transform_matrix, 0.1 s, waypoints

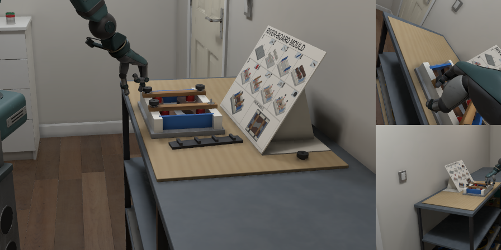R 431 -315 966, 1 0 -100, 74 -67 1, 22, tips 15 19 124, 15 68 124, 6 44 74. Base. Camera -1094 -649 1405, 94 10 -34, 12 -99 2
matrix: 0.670 0.742 0.006 0.431 0.742 -0.670 -0.004 -0.315 0.001 0.007 -1.000 0.966; gripper: 0.022; thumb: 0.015 0.019 0.124; index: 0.015 0.068 0.124; middle: 0.006 0.044 0.074
base: 0.000 0.000 0.000

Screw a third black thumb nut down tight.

matrix: 0.678 0.735 0.003 0.456 0.735 -0.678 0.002 -0.312 0.004 0.000 -1.000 0.966; gripper: 0.024; thumb: 0.014 0.019 0.124; index: 0.016 0.072 0.125; middle: 0.006 0.044 0.073
base: 0.000 0.000 0.001
